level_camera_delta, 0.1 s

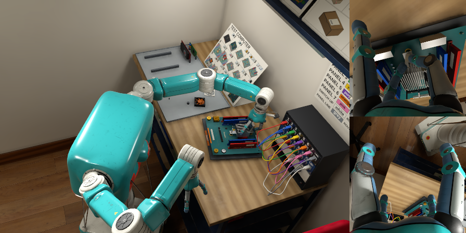R 100 1085 625, 0 100 -1, 0 1 100, 126, tips 0 -73 123, 72 0 123, 0 72 123, -72 0 123. L 463 1247 1092, -2 100 -1, 58 1 -82, 8, tips 0 11 123, 84 0 118, 0 -11 123, -80 0 119. Base. Camera 1326, 4 73 68, 100 -5 0

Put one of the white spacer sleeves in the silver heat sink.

R500500500r500500500 L500501500500500500492t500498499i499500500m500502499r501500501 B500500500
